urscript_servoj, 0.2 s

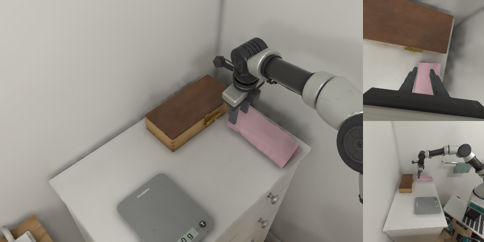R joints -9 52 27 58 -30 65 -11, 673 227 81, 21 -3 -98, 71 -69 17, 43. Torso joints 147. Camera -47 371 874, 65 3 -76, 4 -100 0
servoj([-0.1534, 0.9080, 0.4654, 1.0209, -0.5269, 1.1321, -0.1959])
rq_move(170)
set_torso([0.147])

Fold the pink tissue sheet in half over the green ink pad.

servoj([-0.2837, 0.8419, 0.3368, 1.2104, -0.6980, 0.9445, 0.0188])
rq_move(171)
